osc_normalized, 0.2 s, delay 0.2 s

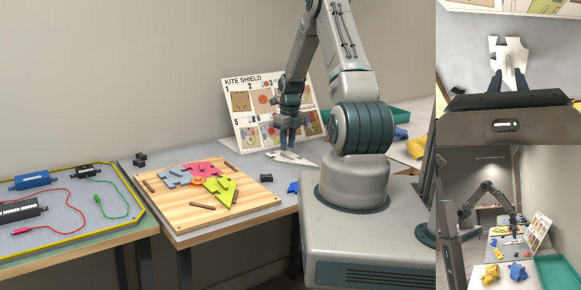R 191 -499 56, 0 1 -100, -71 -71 -1, 28. Base. Camera 238 807 569, 14 -92 -37, -99 -15 -1

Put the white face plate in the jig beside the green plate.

[0.000, 0.000, 0.000, 0.000, 0.000, 0.000, 0.49, 0.000, 0.000, 0.000]
